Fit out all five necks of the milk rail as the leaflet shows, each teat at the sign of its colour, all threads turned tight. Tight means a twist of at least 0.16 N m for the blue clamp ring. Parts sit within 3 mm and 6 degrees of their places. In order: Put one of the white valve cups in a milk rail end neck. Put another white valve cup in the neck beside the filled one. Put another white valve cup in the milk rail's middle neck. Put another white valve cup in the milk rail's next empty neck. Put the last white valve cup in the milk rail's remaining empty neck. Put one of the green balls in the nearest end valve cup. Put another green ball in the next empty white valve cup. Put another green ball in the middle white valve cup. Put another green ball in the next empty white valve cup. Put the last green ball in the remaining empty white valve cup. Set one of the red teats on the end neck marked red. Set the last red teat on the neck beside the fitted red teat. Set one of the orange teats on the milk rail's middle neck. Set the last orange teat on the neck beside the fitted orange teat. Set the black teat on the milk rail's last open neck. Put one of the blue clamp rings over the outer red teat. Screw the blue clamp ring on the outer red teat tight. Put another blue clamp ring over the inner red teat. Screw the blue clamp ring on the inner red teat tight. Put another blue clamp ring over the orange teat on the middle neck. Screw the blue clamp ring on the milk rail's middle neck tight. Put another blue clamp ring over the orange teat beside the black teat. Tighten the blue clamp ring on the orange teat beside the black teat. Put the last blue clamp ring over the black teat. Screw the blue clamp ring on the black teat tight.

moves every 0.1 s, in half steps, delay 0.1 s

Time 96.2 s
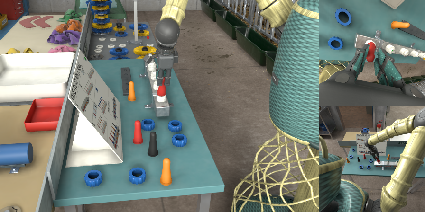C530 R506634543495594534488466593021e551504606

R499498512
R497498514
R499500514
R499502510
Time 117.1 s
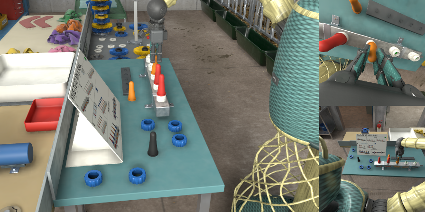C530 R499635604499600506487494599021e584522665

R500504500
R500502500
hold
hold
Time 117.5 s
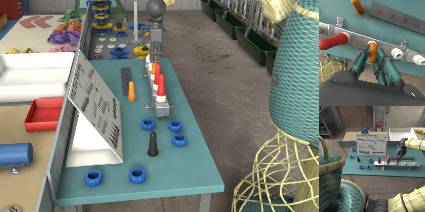C530 R498636605500600500487500599021e586524667

R500500498500500500529
R500496498
R500484500
R500466498
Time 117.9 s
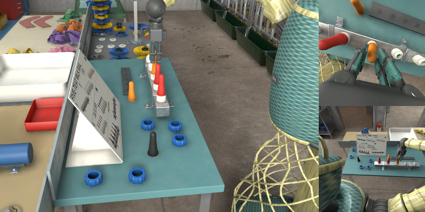C530 R498635605500600500487500599048e586524667

R495438492e516484499
R486422483e509480491
R467442467
R449472450
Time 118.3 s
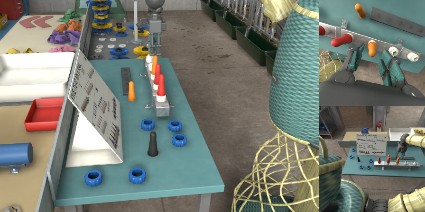C530 R496622602500600500487500599050e587519664

R432510436
R425542429e403504433
R427562430e402520435
R434572438e410526438
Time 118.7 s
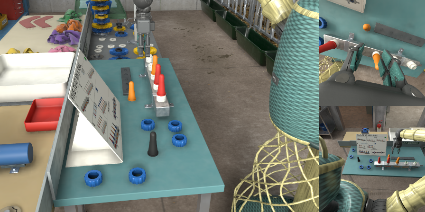C530 R481626588501600500487500599050e567519650

R451574452e427530453
R469570469e447530469
R484554483
R493536495
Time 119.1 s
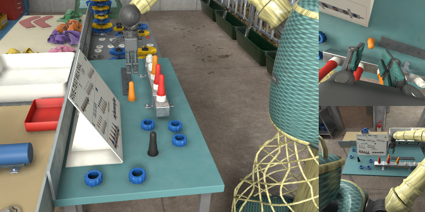C530 R471641579501600500487500599050e554525641

R500520498
hold
R502502500
hold
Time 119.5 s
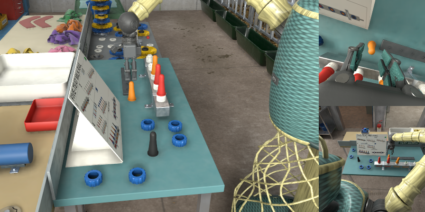C530 R471645579500600500487500599050e553525641

R500500500
hold
hold
R502516500
R504536500
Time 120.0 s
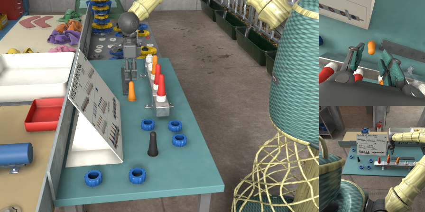C530 R471646579500600500487500599050e553526640

R504548500e484522499
R502548500
R500536500
R500520498500500500464
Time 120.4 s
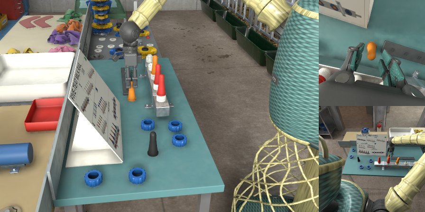C530 R471657579500600500487500599050e549530640

R502510498
hold
hold
hold
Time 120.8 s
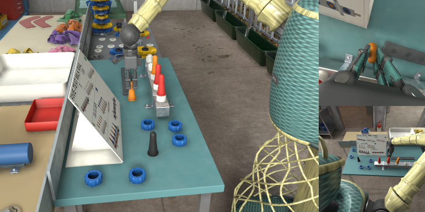C530 R471658579500600500487500599019e548531639

hold
R500498498500500500495
hold
hold
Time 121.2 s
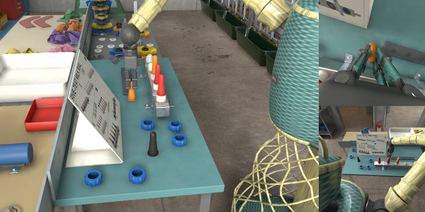C530 R471658579500600500487500599017e548531639

hold
hold
R500482500
R500460502502500502500
